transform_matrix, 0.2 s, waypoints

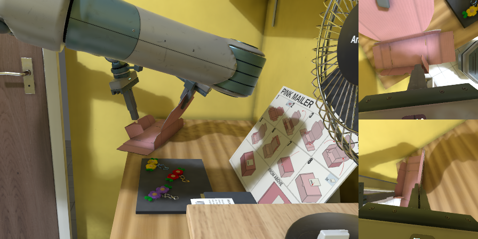R 762 -262 150, 39 47 -79, 6 -87 -48, 2. L 706 -87 88, 21 -18 -96, -98 -9 -20, 0. Base. Camera -209 -675 416, 88 38 -30, 41 -91 5
right matrix: 0.918 0.065 0.391 0.762 -0.136 -0.874 0.466 -0.262 0.372 -0.481 -0.794 0.150; gripper: 0.002
left matrix: 0.050 -0.975 0.215 0.706 -0.979 -0.090 -0.182 -0.087 0.197 -0.201 -0.960 0.088; gripper: 0.000
base: 0.000 0.000 0.000

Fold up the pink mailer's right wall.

right matrix: 0.918 0.064 0.392 0.763 -0.133 -0.880 0.456 -0.262 0.374 -0.471 -0.799 0.146; gripper: 0.000
left matrix: 0.036 -0.963 0.269 0.674 -0.968 -0.101 -0.230 -0.141 0.249 -0.252 -0.935 0.108
